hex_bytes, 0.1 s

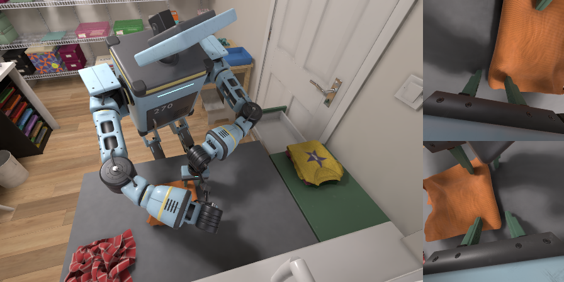R -57 767 336, -24 84 48, 97 16 21, 50. L -85 771 465, -19 98 6, -96 -17 -21, 50. Base. Camera 1553, 0 73 69, 100 0 0

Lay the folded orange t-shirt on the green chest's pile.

7FC8008118008008008B28008008008008008008A8800800800
